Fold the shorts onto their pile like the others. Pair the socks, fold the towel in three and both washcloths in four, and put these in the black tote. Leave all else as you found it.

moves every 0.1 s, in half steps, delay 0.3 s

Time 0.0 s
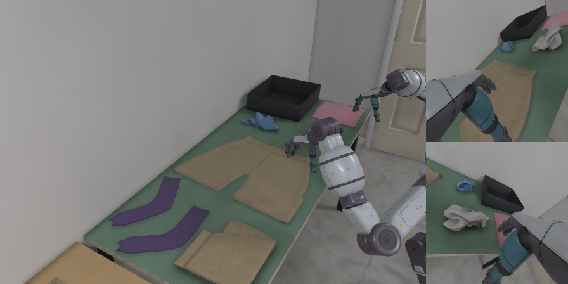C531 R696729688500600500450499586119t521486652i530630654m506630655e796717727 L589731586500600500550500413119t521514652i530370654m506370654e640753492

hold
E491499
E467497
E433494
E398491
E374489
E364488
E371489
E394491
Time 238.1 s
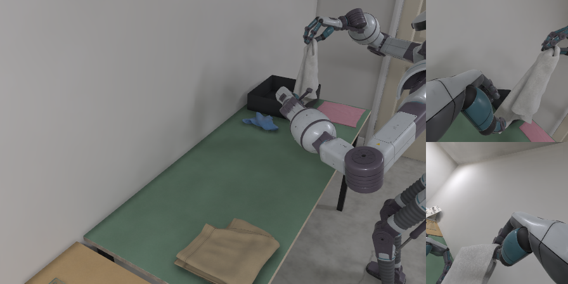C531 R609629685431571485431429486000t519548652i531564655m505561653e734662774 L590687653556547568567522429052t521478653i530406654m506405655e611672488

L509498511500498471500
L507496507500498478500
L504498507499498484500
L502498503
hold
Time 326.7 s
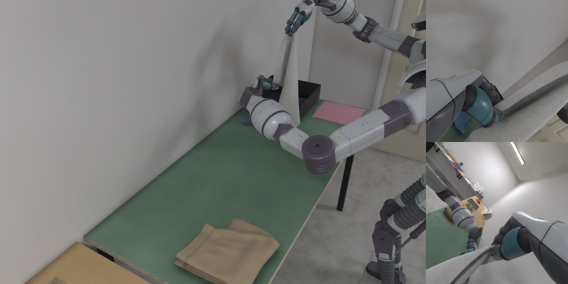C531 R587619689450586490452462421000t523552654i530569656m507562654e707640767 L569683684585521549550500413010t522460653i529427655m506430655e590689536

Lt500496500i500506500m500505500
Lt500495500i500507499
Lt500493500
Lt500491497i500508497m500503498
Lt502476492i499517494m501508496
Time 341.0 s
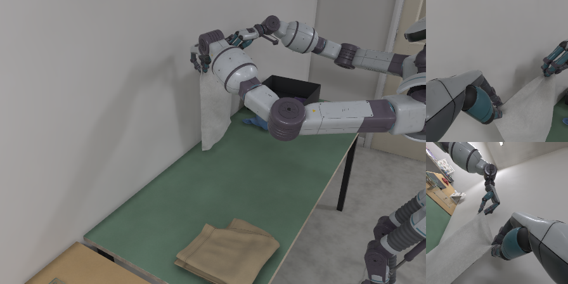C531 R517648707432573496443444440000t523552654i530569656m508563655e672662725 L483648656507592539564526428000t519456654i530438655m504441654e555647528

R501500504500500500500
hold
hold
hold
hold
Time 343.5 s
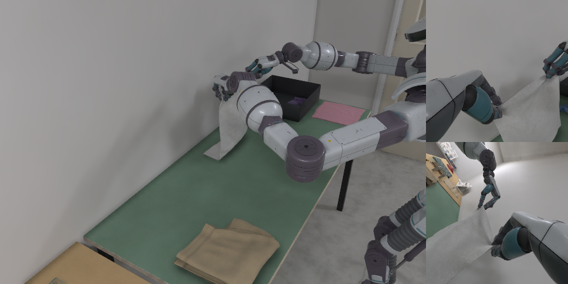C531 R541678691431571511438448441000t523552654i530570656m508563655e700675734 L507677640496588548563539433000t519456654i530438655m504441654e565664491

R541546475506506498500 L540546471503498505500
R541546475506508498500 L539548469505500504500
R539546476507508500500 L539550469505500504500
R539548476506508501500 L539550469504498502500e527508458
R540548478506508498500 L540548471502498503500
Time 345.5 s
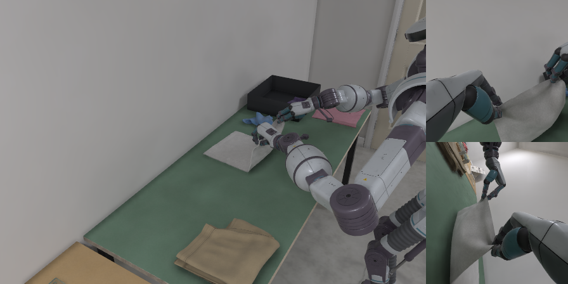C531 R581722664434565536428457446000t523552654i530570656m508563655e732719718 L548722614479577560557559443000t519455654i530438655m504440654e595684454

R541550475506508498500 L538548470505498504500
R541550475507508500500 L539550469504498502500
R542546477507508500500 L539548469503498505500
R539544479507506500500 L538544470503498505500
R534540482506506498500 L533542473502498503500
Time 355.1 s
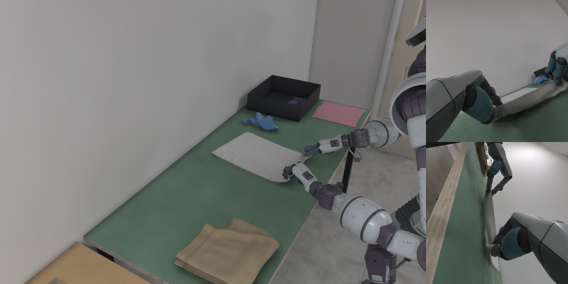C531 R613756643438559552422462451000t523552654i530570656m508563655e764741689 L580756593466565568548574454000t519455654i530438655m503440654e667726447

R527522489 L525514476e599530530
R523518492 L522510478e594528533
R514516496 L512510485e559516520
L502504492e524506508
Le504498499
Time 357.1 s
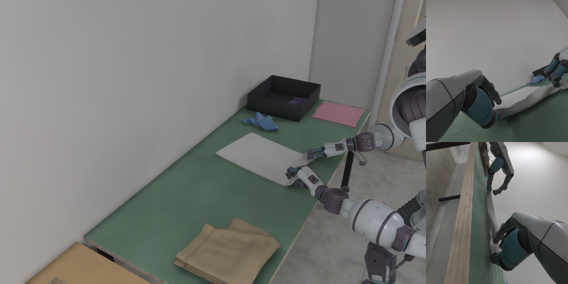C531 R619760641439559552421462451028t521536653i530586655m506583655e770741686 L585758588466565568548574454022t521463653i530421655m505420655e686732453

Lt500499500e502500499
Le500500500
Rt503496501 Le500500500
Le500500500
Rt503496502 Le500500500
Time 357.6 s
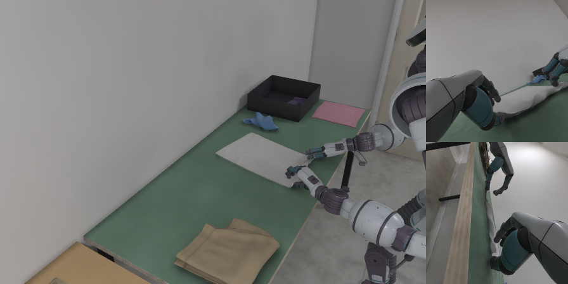C531 R619760641439559553421462451036t520530652i529586654m506587655e770741686 L585758588466565568549574454027t521466653i530419654m506419655e687732453

Rt503496502 Le500500500
R501498502t504496502 L502500496e502496496
R503480505496504498500t504495501 L504500485499500498500e509488489
R504462507492508496500 L507498471498500497500e513478479
R502448506486514493500t501499500 L509494460497500495500e506462465
R499452503484518491500t498503499 L508492458494500494500
R497460502486516493500 L502490474494500494500
R496476501488514493500t498503499 L498492489492498496500
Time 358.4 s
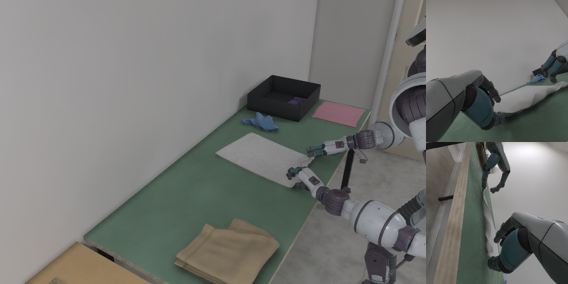C531 R620756641441561553420462454040t524526654i529586654m506587655e769741687 L586758586466566568549573453026t521465653i530419654m506419655e688730451

R494482502491512494500 L496494498492498496500
R494484502491512494500 L498492497492498496500
R494482502489514495500 L497488499492498496500
R494478502486516493500 L496480501488498493500e376410477
R488474503484518491500 L491476504486498493500e367404485
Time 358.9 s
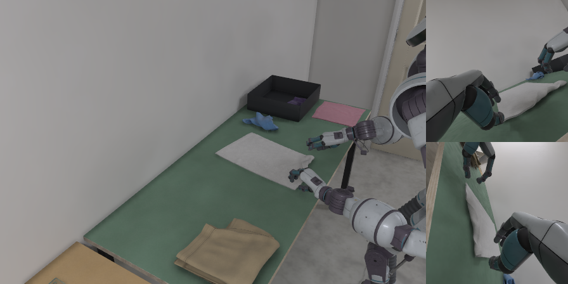C531 R620748642452571552412463469037t522529653i529586654m506587655e762745683 L587756579469571564553569450026t521465653i530419654m506419655e668710434

R481476508481522489500 L483468507482496491500e365400496
R477480508478524488500 L476462514479496490500e364402512
R475482509479524490500 L470456520479496490500e361400526
R474486508482522491500 L466456525483498492500
R478492507484518491500 L467460522486498493500
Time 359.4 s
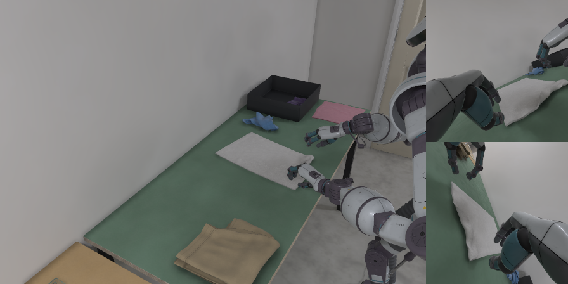C531 R618743643464580548407466486037t522530653i529586654m506587655e752752676 L585751580472578556558560445026t521465653i530419654m506419655e639688429

R483494504488514493500 L472470516489498495500
R489496502495508496500 L485480510493498497500
hold
hold
L500500500
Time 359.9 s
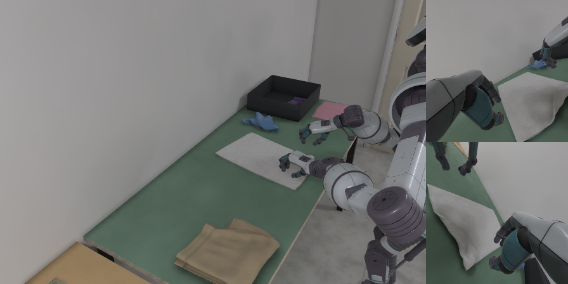C531 R613741645478589540404473507037t522530653i529586654m506587655e737757667 L577742584477587543563548439026t521465653i530419654m506419655e613670435

hold
hold
hold
R499500503 L498500501
hold
hold
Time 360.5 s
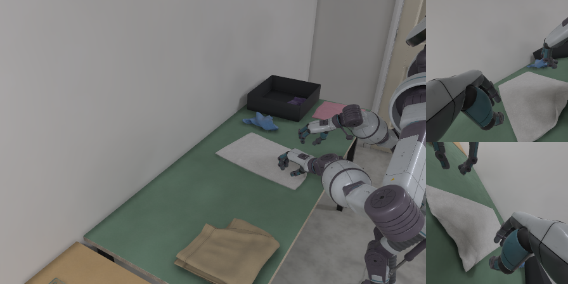C531 R612740645480589540404474509037t522530653i529586654m506587655e735757666 L576741585477588542563547438026t521465653i530419654m506419655e612670436

hold
R496502501497504499500t500497500i501503500m500503500 L496502508497500499500t500504500i500496500m500496500
R492506503493510500500t500493500i501507500m500507500 L488504515493500497500t500507500i500493500m500493500
R484510506487516499500t500490500i500510500m500510500 L481508525489500495500t500510500i500490500m500490500
R479512509484520498500t500489500i500511500m500511500 L476512533486500493500t500511500i500489500m500489500e487564528
R475514509483526497500t500489500i500511500m500511500 L472514541483500489500t500512500i500488500m500489500e486584541
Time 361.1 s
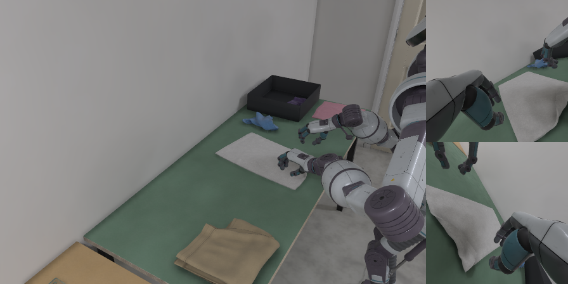C531 R612741645480590539404474509038t522529653i529587655m506587655e735758666 L576741585477588542563546438027t521466653i530419654m506418655e612671436

R473514511482528498500 L470514544482500488500t500512500i500488500m500489500e483590550
R473514511482528498500 L470512544482500491500t500509500i500491500m500491500e472578559
R473516511482528498500e458502480 L470516544482500491500
R473516511480530499500e455496501 L469516547481500489500
R473516513480530499500e458496495 L469514547481500489500
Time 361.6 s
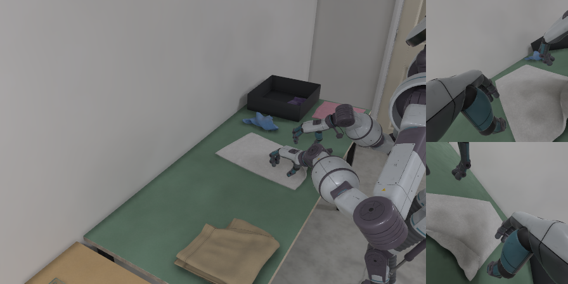C531 R607744647488595530407479530068t521514653i530602655m506602655e728761656 L570744593483594531567534433059t521482653i530402654m506402655e608688445

R473518513479528497500 L469514547481500489500
R474516512481528496500 L468514543482500491500
R478514510482526498500 L470514542483500492500
R479514509484524498500 L474512537483500492500
R484510508487518499500 L480510531487498494500
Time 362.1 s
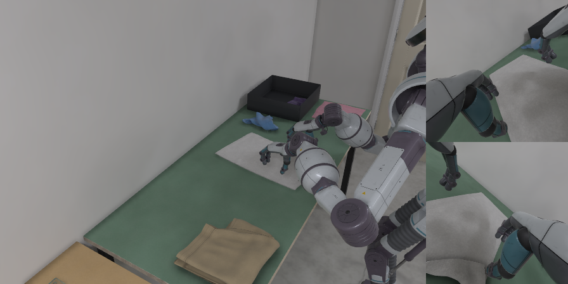C531 R601748649496599514418488556070t521513653i530603655m506604655e717761651 L562748604492599515569516429070t521487653i530397654m506397655e598703462

R487508506492514498500 L486506522491498497500
L493504512496500498500
hold
hold
hold
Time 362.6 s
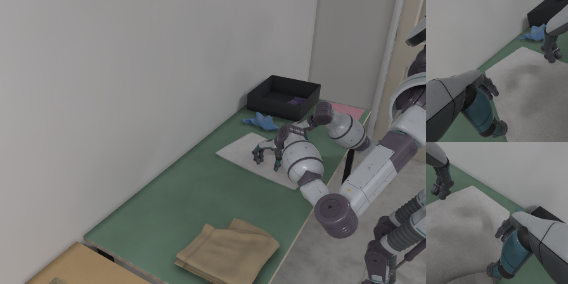C531 R596752651499600501429498571070t521513653i530603655m506604655e710761642 L556752612498600502570503429070t521487653i530397654m506397655e592710478

hold
R494504506 L500504500
R489508512 L500508500
R483512518 L500514500
R483516518 L500518500
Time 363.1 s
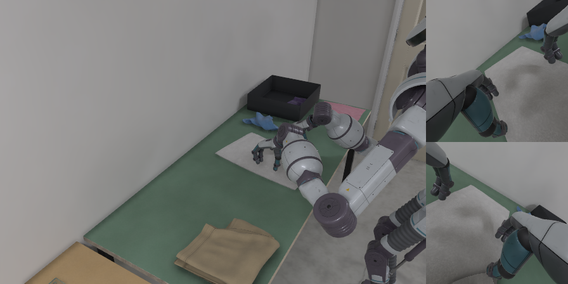C531 R596752651499600501430498572070t521513653i530603655m506604655e709761642 L556752613499600502570502428070t521487653i530397654m506397655e591710479

R486524514e503500512 L500522500
R491528511e513498530 L500522500
R496532505e519494547 L500522500
R504530499e521492553 L500522500
R512522489e523494542 L500522500
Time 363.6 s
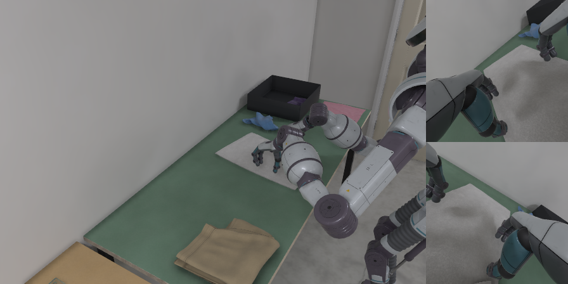C531 R592755655500600501430499571070t521513653i530603655m506604655e709761644 L556755613499600502570502428070t521487653i530397654m506397655e592712479

R518510483498500501500e519498528 L500520500
R518500481e515500512 L500514500
R517502482m500499500e513504498 L502512499
R509502489t500499500e507502496 L500504500
hold
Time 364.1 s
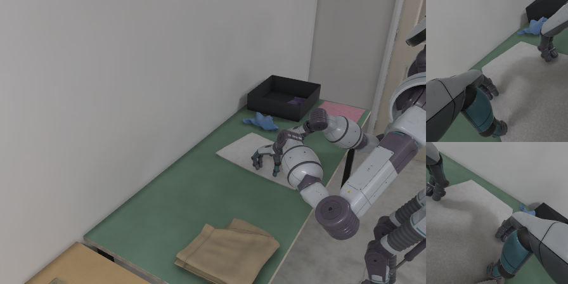C531 R593761653499600502430498571070t521513653i530604655m506604655e713759654 L556760613499600502570502428070t521487653i530397654m506397655e594713479

hold
Rm500499499
hold
R500504500t500499500 L500502500
R500508500i500499500 L500506500
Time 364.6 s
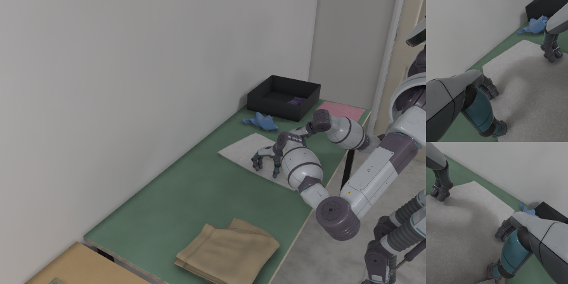C531 R596761651499600501430498571070t521513653i530604655m506603654e715760654 L556762613499600502570502428070t521487653i530397654m506397655e594714479

Rm499499500 L500508500
R502508499 L498506501
hold
Rt500498500m500500501 Lt500501500
Ri499499500 L500502500
hold
L500504500
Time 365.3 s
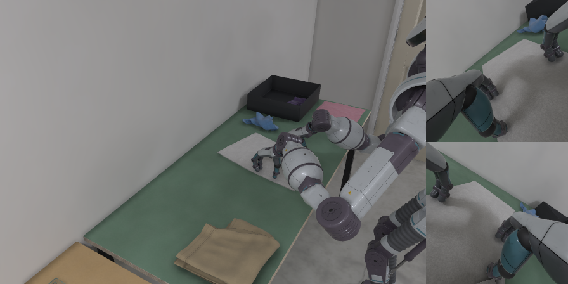C531 R596761651499600501430499571070t521513653i530603655m505603654e715760654 L556763613499600502570502428070t521487653i530397654m506397654e594714479

L498508501
hold
Rt500497500m501500500
Ri501500500 Lt501500500
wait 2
R500506500
R500502500501502502500m500500501
R500498500504502502500
R500496500504502502500t500498501 Lt501500501
R500494500504502502500
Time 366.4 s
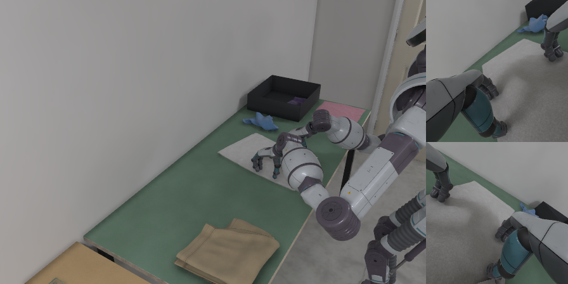C531 R596761651499600501430498572070t521513653i530603654m506603654e715760654 L556763613499600501570502428070t521488653i530397654m506397654e594715479

R502494499502504503500m500500499
R504498495
R506500491500502500500t500502499
R508500487500502500500 Lt501499500m500499500
R510500486
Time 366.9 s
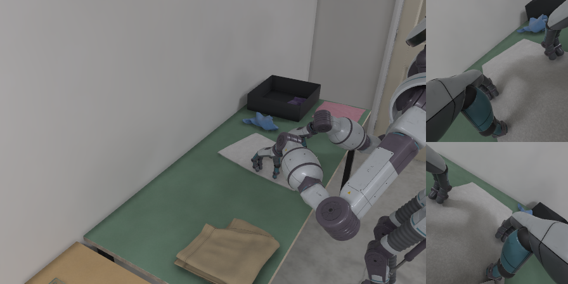C531 R596760651497600504432495573073t521510654i530603654m506603655e715760653 L556763613499600501570502428070t521488654i530397654m506397654e594715479

R510502486500502500500
R508500490
hold
Lt501499499
R500502500
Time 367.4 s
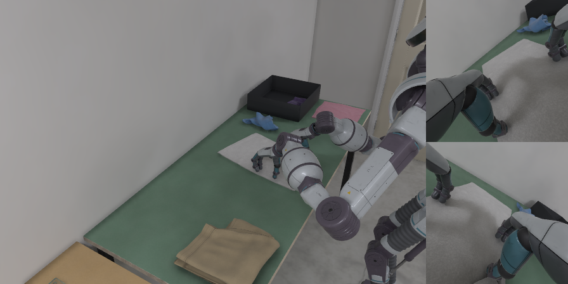C531 R598760648496600504433495574071t521512653i530603654m506603654e717761651 L556763613499600501570501428070t521487654i530397654m506397654e594715479

hold
Lt501499500m500499501
R498504501499500498500
R498512501497500495500
R498514501495500496500
Lm500498500
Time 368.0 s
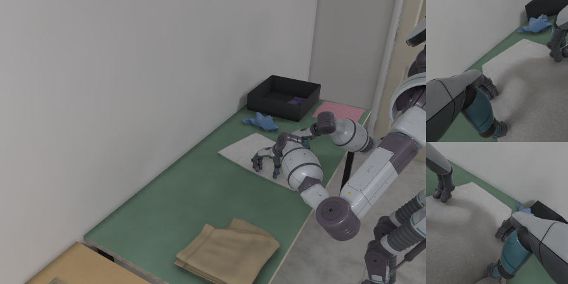C531 R599760647496600504433495574071t521512653i530603654m506603654e717761651 L556763613499600501570502428070t521488653i530397654m506397654e594715479

R500506500499500498500
L500506500t501498501
hold
Rt500502500i500498500m500499500 Lt501497500i500502500m500501500
Rt500505500i500495500m500495500 Lt500495500i500505500m500505500
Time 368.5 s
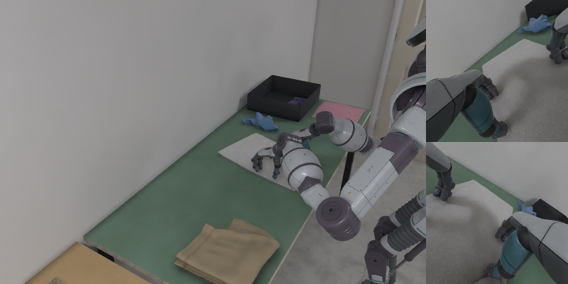C531 R599761647499600501433498574070t521513653i530603654m506603654e716761650 L556763613499600502570502428070t521488653i530397654m506396654e594715479

hold
Rt500505500i500495500 Lt500495500i500505500m500505500
Rt500505500i500495500m500495500 Li500505500m500505500
Ri500495500 Lt500496500i500505500m500505500
Rt500504500i500495500m500495500 Lt500495500i500505500m500505500
Rt500504500i500495500m500496500 Li500505500m500505500
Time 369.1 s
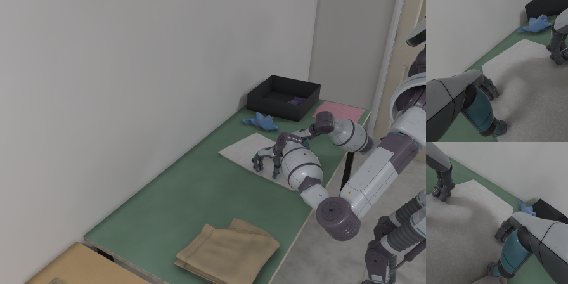C531 R599761647499600501433498574064t521516653i530599654m506599654e716761650 L556763613499600501570502428064t521485653i530401654m506400654e594715479

Rt500504500i500495500m500496500 Lt500495500i500505500m500505500
Rt500504500i500495500m500496500 Lt501495500i500504500m500505500
Rt501505500i500495500m500496500 Lt501495500i500504500m500505500
Ri500495500m500496500 Lt501495500i500504500m500505500
Rt501505500i500495500m500496500 Lt500494500i500504500m500505500
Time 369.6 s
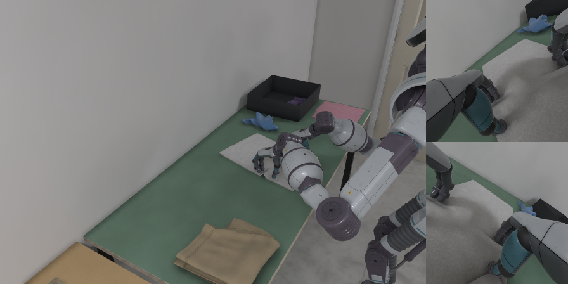C531 R599761647499600501433498574054t521519653i530593655m506593654e716761650 L556763613499600501570502428054t521482653i530409654m506407654e594715479

Rt500505500i500495500m500496500 Li500504500m500505500
Ri500495500m500496500 Lt500494500i500504500m500505500
Rt500505500i500494500m500496500 Lt500494500i500504500m500505500
Rt500505500i500494500m500496500 Lt501494500i500504500m500505500
Rt500505500i500494500m500496501 Lt501493500i500504500m500505500
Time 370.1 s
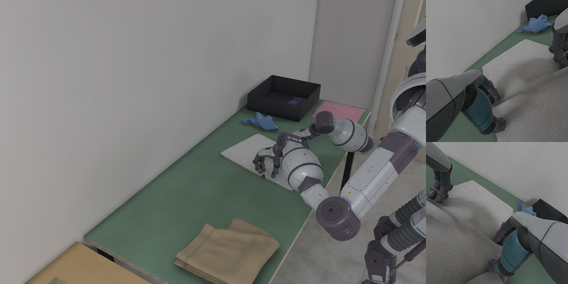C531 R599761647499600501433498574044t521523653i530587655m506588654e716761650 L556763613499600501570502428043t521479653i530415654m506414654e594715479

Rt500505500i500494500m500496501 Lt501493500i500504500m500505500
Rt500505500i500493500m500496500 Lt500493500i500505500m500505500
Rt500505500i500493500m500494500 Lt500493500i500505500m500505500
Rt501506500i500493500m500494500 Lt500493499i500505500m500505500
Rt501506500i500493499 Lt500492499i500505500m500505500
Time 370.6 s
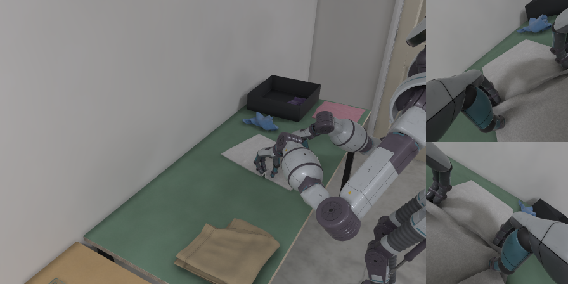C531 R599761647499600501433498574033t521528653i530580655m506582655e716761650 L556763613499600501570502428031t521473654i530421654m506421654e594714479

Rt500506500i500492499m500495500 Lt500493500i500505500m500505500
Rt500506500i500493500m500494500 Lt500494500i500505500m500505500
Rt500507500i500494500 Lt500495500i500505500m500505500
Rt500508499i500492499m500494499 Lt500493500i500505500m500505500
Rt500503499i500496498m500494499 Lt501493500i500505500m500505500
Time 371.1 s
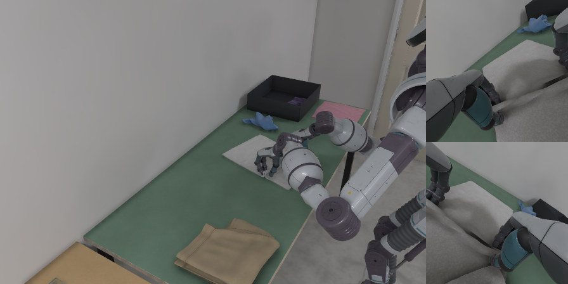C531 R599761647499600501433498574019t521534654i530570655m506575655e716761650 L556763613499600502570502428016t521465653i530428655m506429654e594715479

Lt501493500i500506500m500505500
Rm500495500 Lt500497499i500506499m500505500
Rm500495500 Lt502483495i500510496m500505497
Ri500499500m500494500 Lt503469489i499518492m501509495
Rt501510498i499495498m500497498 Lt505458483i498524488m501512493
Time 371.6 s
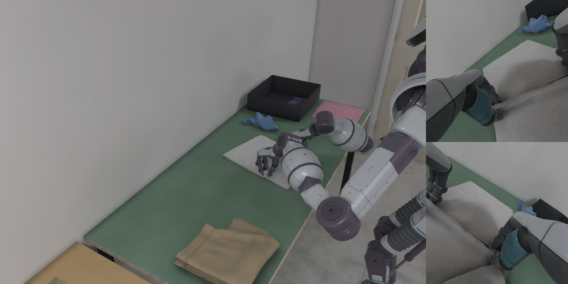C531 R599761647499600501433498574011t521535654i530566655m506567655e716761650 L556763613499600502570502428005t521460654i530435655m506435655e594714479

Rt502524494i499486495m500494496
Rt504536487i499478490m501490493
Rt505539485i499477489m501489494
Ri500477489m501489494
Ri503478490 Lt505461483
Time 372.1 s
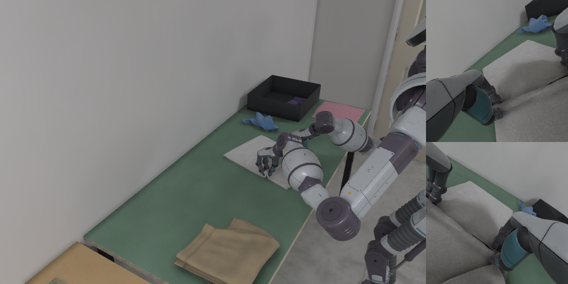C531 R599761647499600501433498574007t521537653i530565654m506564654e716761650 L556763613499600502570502428000t521457654i531437655m505438654e594715479

Rt506537485i501477490m500488495 Li497525488
hold
Rt505538484i498477489
Rt506539484i499476489m500488494 Li497525488
hold
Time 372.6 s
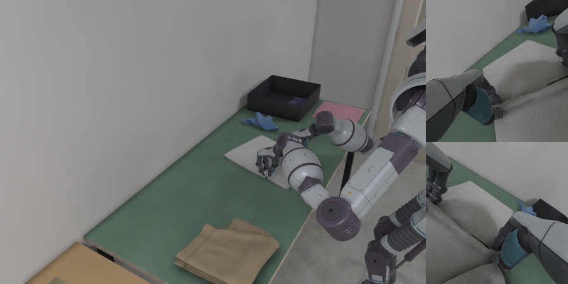C531 R599761647499600501433498574002t520540653i530563654m507563654e716761650 L556763613499600502570502428000t521457654i531436655m505438654e594715479

Rm501488494
Rt506541484i498476489 Lm502512494
hold
R498502501i498476488 L497502499
R498494504500502500500t506543483 L496492501500504500500
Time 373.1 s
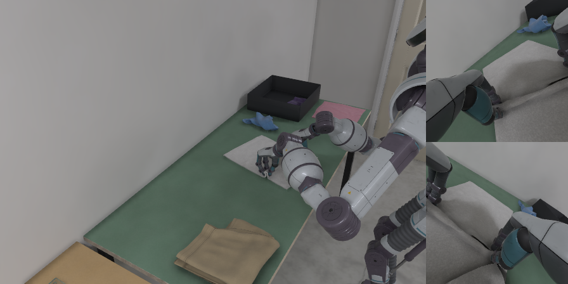C531 R599761647499600501433498574001t520539654i530561654m503560653e716761650 L556763613499600502570502428000t521457654i530437655m505438654e594715479

R496480508500506500500 L493478504500508500500
R492464513500508500500e468492507 L493462507500512500500
R487452516503506501500 L491452511500510500500
R483448521 L486446514501508502500
R481448525503502501500 L483446521e475482517
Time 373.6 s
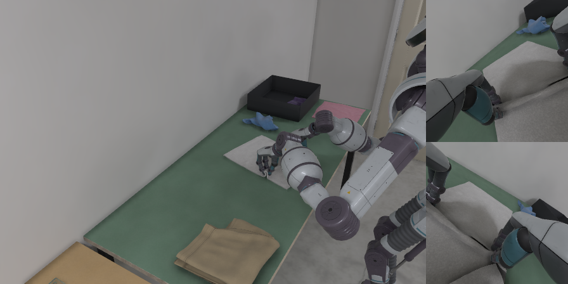C531 R598759648499600501434499576001t520539654i530561654m503560654e715761650 L556761613499600502568502427000t521457654i530437655m508438654e593714479

R478446529502500503500 L480446523502502503500
R477448530504500502500 L476448528
R475450534504500502500 L474452529504500502500
R473452535 L472450533
R473456535502500503500 L471454532504500502500
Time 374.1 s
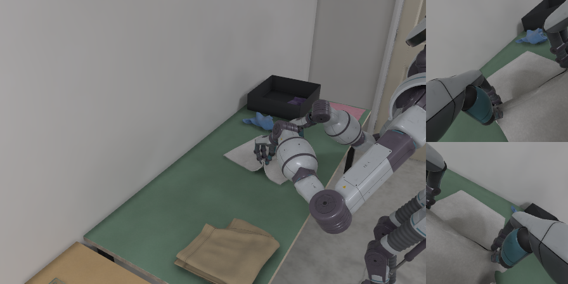C531 R594746653497600503437496577001t520540654i530561655m503560654e704758653 L552748618497600503564504423000t521457654i530437655m508438654e588709483

R473456535504498502500e467478529 L472452533
R473458535505496504500e469478533 L472454533505498504500
R472458538505496504500e471478532 L470454534
R472462538503498505500e475480527 L472458533503496505500
R471460539505498504500 L472456533506496506500
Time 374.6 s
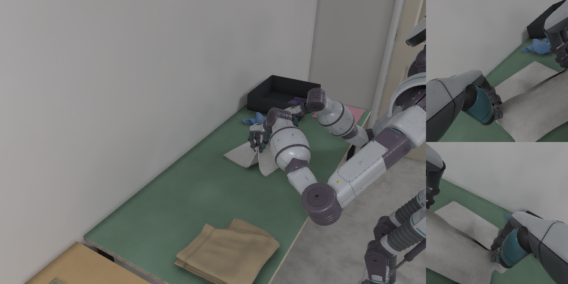C531 R587734662495600505437493577001t520540654i530561655m503560654e694753658 L545736626496600505563507423000t521457654i530437655m508438654e582708491

R472468538505496504500 L472464531506496506500
R478474532 L477472527
R483480526502498503500 L482476519502498503500
R489488517 L489484512
R496498508
